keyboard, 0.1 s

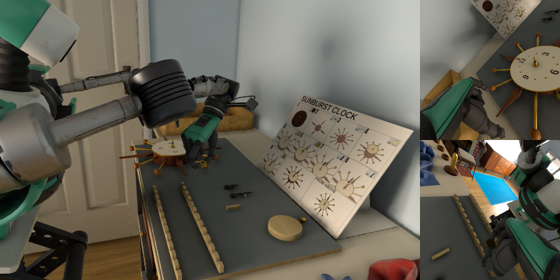R -11 332 701, 0 100 -1, -64 -1 -77, 10, tips 18 30 106, 18 64 108, 6 45 63, -10 42 56, -22 42 51. L -176 361 1160, -1 100 0, -100 -1 -5, 62, tips 15 6 124, 15 -99 125, 6 -43 74, -10 -40 66, -22 -39 60. Base. Camera 457, 1 34 94, 100 -3 0

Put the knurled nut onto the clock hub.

R> x10
